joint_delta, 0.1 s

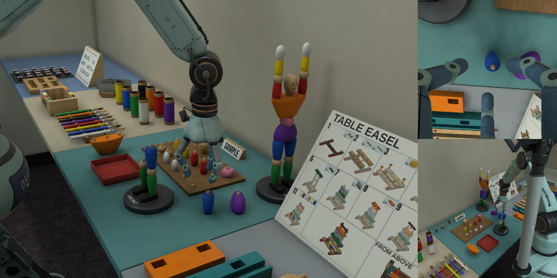R joints 9 39 98 2 36 -3, 498 -78 117, -1 0 -100, 99 -11 -1, 55, tips 0 -36 147, 31 18 147, -31 18 147. Torso joints 287. Base. Camera 318 -963 593, 20 90 -40, 98 -20 2

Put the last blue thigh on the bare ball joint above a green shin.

R504537468501493496500t500500500i500500500m500500500 B500500500
